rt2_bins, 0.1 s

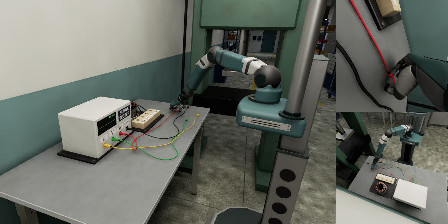R 682 -332 -1, 4 -47 -88, 100 8 0, 2, tips 18 33 106, 18 57 107, 7 43 73. Base. Camera -16 1090 572, 45 -83 -34, -87 -49 2

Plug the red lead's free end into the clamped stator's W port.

0 128 128 128 128 128 128 254 128 128 129 128 128 128 128 128 127 128 128 128
